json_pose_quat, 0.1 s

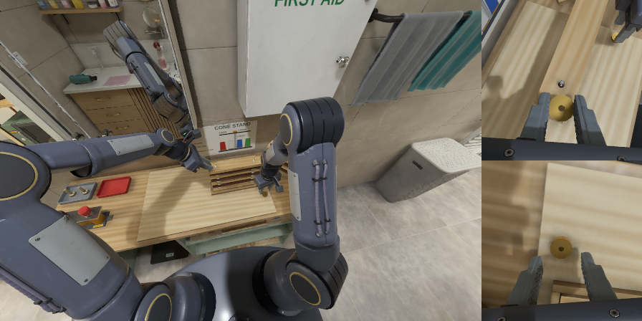R 413 -212 59, 0 0 -100, -24 97 0, 41. L 488 32 221, 15 -55 -82, -96 -27 0, 25. Base. Camera 49 -16 743, 63 -13 -76, -20 -98 0
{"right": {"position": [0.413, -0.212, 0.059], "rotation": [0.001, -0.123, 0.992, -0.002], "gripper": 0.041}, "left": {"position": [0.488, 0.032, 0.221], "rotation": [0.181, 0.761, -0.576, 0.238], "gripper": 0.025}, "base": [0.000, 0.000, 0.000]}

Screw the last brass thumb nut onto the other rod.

{"right": {"position": [0.409, -0.214, 0.040], "rotation": [0.001, -0.119, 0.993, -0.001]}, "left": {"position": [0.489, 0.032, 0.221], "gripper": 0.017}}
